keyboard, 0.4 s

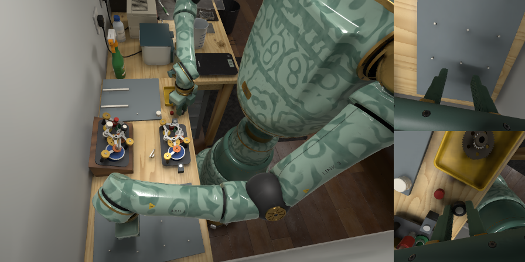R 21 706 551, -1 100 -1, 63 2 77, 23. L -96 632 115, 0 100 0, 16 0 -99, 40. Base. Camera 731, 10 84 54, 99 -12 0

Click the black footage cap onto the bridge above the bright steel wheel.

R> a2 r42 s29 q2 x10
